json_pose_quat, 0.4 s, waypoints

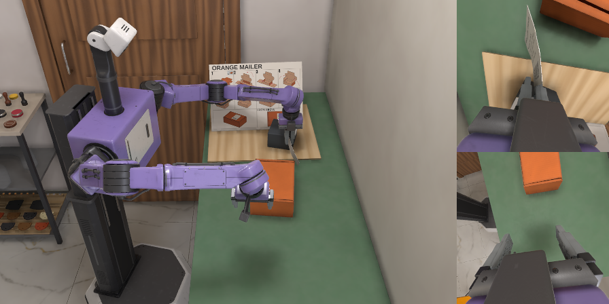R 582 -193 1039, -8 44 -89, 98 17 0, 92. L 611 371 883, 0 0 -100, -97 -25 0, 10. Base. Camera 803 -1181 2000, -23 77 -60, 96 26 -3
{"right": {"position": [0.582, -0.193, 1.039], "rotation": [0.177, -0.625, -0.745, -0.150], "gripper": 0.092}, "left": {"position": [0.611, 0.371, 0.883], "rotation": [0.001, 0.790, -0.614, 0.002], "gripper": 0.010}, "base": [0.000, 0.000, 0.000]}

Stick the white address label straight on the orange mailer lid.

{"left": {"position": [0.572, 0.346, 0.930], "rotation": [0.081, 0.720, -0.687, 0.061], "gripper": 0.022}, "base": [0.000, 0.000, -0.001]}
